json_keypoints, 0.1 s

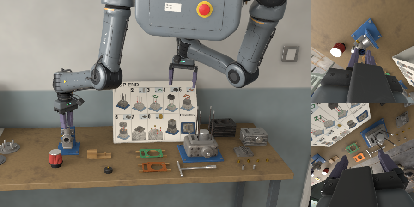R 387 65 332, 0 0 -100, 0 -100 0, 94. L 207 548 141, 1 0 -100, 87 -50 1, 24. Base. Camera -1300 -181 927, 90 20 -38, 23 -97 3
{"right": {"points": [386.7, 65.3, 452.0, 386.7, 122.3, 332.0, 386.7, 8.3, 332.0]}, "left": {"points": [205.7, 548.5, 261.1, 225.8, 537.2, 141.3, 187.4, 559.4, 141.0]}, "base": [0.0, 0.0, 0.000]}

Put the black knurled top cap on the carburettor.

{"right": {"points": [386.5, 65.7, 452.0, 386.5, 122.7, 332.0, 386.5, 8.7, 332.0]}, "left": {"points": [205.2, 549.0, 261.5, 225.3, 537.7, 141.7, 186.9, 559.9, 141.3]}, "base": [-0.1, -0.1, 0.000]}
